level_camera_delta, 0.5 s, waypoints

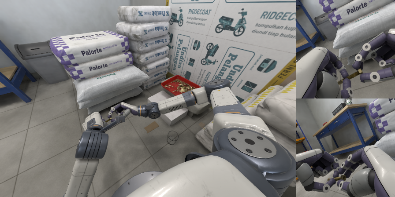R -184 418 295, -77 25 -59, -64 -40 66, 10, tips 15 34 124, 24 59 126, 7 59 126, -10 40 66, -21 39 60. L -220 432 276, -3 91 42, 64 34 -69, 0, tips 18 -34 107, 19 -50 108, 7 -45 63, -10 -43 56, -22 -41 51. Base. Head -32 44. Camera 833, 0 69 72, 100 0 0

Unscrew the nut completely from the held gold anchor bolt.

R500500500500500500490t500507499i499495499m499495499r500500499l499500499 L500500500t502488495i503514488m500500500r500500500l501501500 B500500500
